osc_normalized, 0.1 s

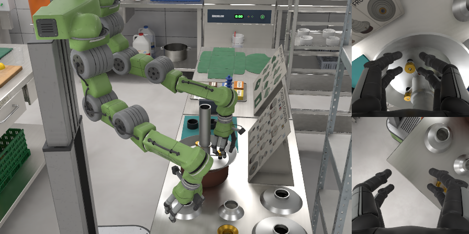R 378 -493 177, -19 28 -94, 82 58 1, 75, tips 18 -45 147, 18 45 147, -18 45 146, -18 -45 147. L 563 -86 134, 0 0 -100, -61 -80 0, 33, tips 19 24 146, 18 -24 147, -18 -24 146, -18 24 146. Base. Camera 368 -1615 1149, 0 87 -48, 100 -1 -3

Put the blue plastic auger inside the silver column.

[0.000, 0.000, 0.000, 0.000, 0.000, 0.000, -0.19, 0.000, 0.000, 0.000, 0.000, 0.000, 0.000, 0.000, 0.000, 0.000, 0.000, 0.000, 0.000, 0.003, 0.002, 0.018, 0.000, 0.000, 0.000, 0.50, 0.000, 0.000, 0.000, 0.000, 0.000, 0.000, 0.000, 0.000, 0.000, 0.000, 0.000, 0.000, 0.000, 0.000, 0.000]
